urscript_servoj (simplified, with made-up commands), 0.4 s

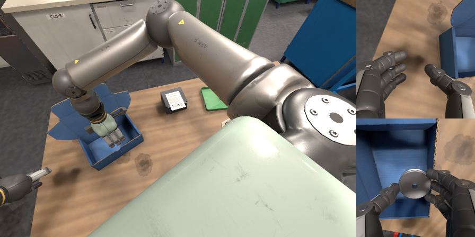R joints 93 10 -111 89 -70 5 -13, 505 -12 119, -2 0 -100, -100 -4 2, 50, tips 0 -36 144, 23 26 146, 0 32 147, -23 22 145. L joints 101 69 -128 125 -33 -24 -143, 511 259 143, 48 -24 -84, -13 -97 20, 31, tips 0 25 145, 23 -23 147, 0 -24 147, -23 -24 146. Torso joints 805. Base. Head -39 57. Camera 109 -41 718, 42 -34 -84, -63 -78 0
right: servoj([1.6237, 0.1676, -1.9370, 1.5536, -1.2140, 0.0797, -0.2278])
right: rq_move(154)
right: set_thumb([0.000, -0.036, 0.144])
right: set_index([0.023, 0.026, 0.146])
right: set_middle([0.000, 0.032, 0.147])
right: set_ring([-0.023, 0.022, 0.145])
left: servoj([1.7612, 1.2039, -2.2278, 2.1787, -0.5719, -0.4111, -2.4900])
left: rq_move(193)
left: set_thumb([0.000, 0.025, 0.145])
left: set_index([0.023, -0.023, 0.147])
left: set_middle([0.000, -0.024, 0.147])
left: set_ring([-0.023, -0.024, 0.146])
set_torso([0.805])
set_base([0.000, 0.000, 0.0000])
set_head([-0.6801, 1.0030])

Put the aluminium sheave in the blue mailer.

right: servoj([1.5386, -0.0744, -1.9693, 1.1718, -1.1894, 0.1444, -0.2981])
right: rq_move(184)
right: set_thumb([0.000, -0.022, 0.142])
right: set_index([0.023, 0.019, 0.145])
right: set_middle([0.000, 0.018, 0.144])
right: set_ring([-0.023, 0.019, 0.144])
left: servoj([1.7613, 1.2003, -2.2271, 2.1800, -0.5739, -0.4137, -2.4858])
left: set_thumb([0.000, 0.025, 0.144])
left: set_middle([0.000, -0.024, 0.146])
set_base([0.000, 0.000, 0.0001])
set_head([-0.6774, 1.0024])
